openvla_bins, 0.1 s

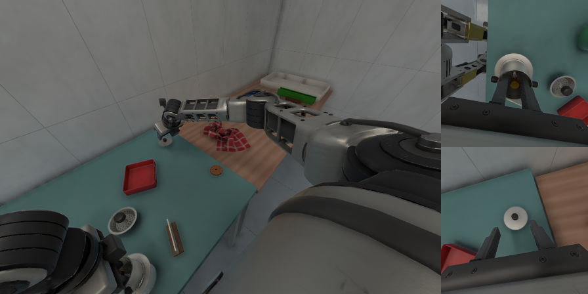R -248 -61 674, -44 30 85, 67 -51 53, 58. L -203 253 291, 0 72 69, -71 -49 50, 24. Base. Camera 510, 0 -72 -70

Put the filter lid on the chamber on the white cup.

126 129 132 128 128 128 135 128 124 124 128 128 128 57 128 128 128
